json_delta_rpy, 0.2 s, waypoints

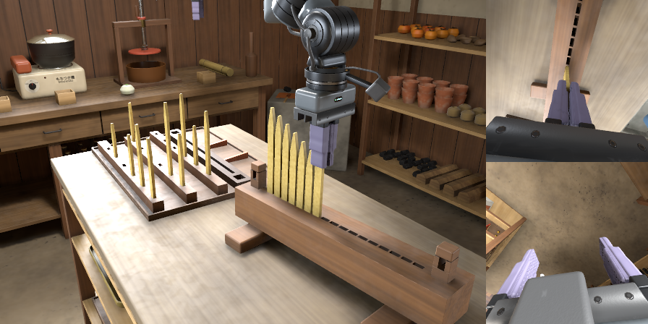R 397 -431 1193, 0 0 -100, 0 -100 0, 94. L -47 887 1081, 0 0 -100, 71 71 0, 6. Base. Camera 20 1610 1376, 9 -92 -39, -100 -9 -1

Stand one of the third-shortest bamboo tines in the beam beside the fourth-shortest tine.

{"right": {"position": {"x": 0.0, "y": 0.1, "z": 0.0}}, "left": {"position": {"x": 0.7, "y": 0.1, "z": -4.2}, "grip": 0.00}, "base": {"forward": 0.0, "left": -0.1, "turn_left": 0.0}}
